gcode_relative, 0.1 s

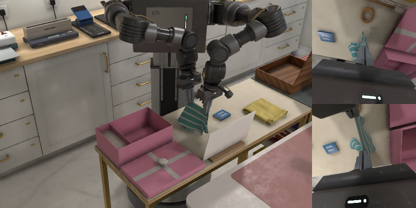R 383 102 160, 12 11 -99, 64 -77 -1, 2. L 461 167 159, -12 -10 -99, 64 -76 0, 2. Base. Camera 1830 20 1053, -84 -4 -54, -5 100 -1

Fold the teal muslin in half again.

T1 G91 G1 X0.0 Y0.0 Z0.0 A0.0 B0.0 C0.3 S3.2
T2 G91 G1 X0.0 Y0.0 Z0.0 A0.0 B0.0 C0.0 S5.0
